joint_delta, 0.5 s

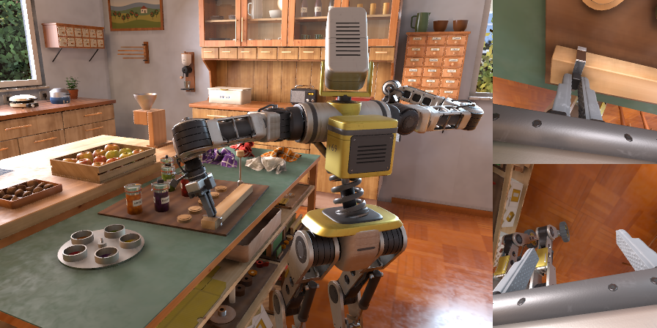R joints 7 87 12 128 -80 107 -140, 295 -360 228, 0 0 -100, 0 -100 0, 110. L joints 87 119 -112 127 95 -79 58, 141 403 55, -21 -30 -93, 81 -58 0, 11. Torso joints 404. Base. Camera -998 619 555, 92 -27 -28, -28 -96 1

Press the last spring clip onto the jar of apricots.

R500503498500501497500500 L518522559508535434510489 B500500500
